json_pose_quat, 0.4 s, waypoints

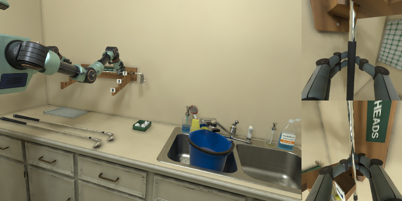R 829 -264 397, 71 0 -71, 71 0 71, 0, tips 0 -3 141, 12 3 143, -12 3 143. L 823 264 399, 76 0 -65, -65 0 -76, 11, tips 0 14 144, 12 -14 146, -12 -14 146. Base. Camera -499 -955 510, 93 30 -21, 32 -95 6
{"right": {"position": [0.829, -0.264, 0.397], "rotation": [0.272, 0.653, 0.652, 0.271], "gripper": 0.000, "thumb": [0.000, -0.003, 0.141], "index": [0.012, 0.003, 0.143], "middle": [-0.012, 0.003, 0.143]}, "left": {"position": [0.823, 0.264, 0.399], "rotation": [0.297, -0.640, 0.642, -0.299], "gripper": 0.011, "thumb": [0.000, 0.014, 0.144], "index": [0.012, -0.014, 0.146], "middle": [-0.012, -0.014, 0.146]}, "base": [0.000, 0.000, 0.000]}

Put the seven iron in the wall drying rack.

{"right": {"position": [0.826, -0.265, 0.396], "gripper": 0.027, "thumb": [0.000, -0.025, 0.145], "index": [0.012, 0.023, 0.146], "middle": [-0.012, 0.023, 0.146]}, "left": {"position": [0.821, 0.264, 0.397], "gripper": 0.019, "thumb": [0.000, 0.019, 0.144], "index": [0.012, -0.019, 0.147], "middle": [-0.012, -0.019, 0.146]}}
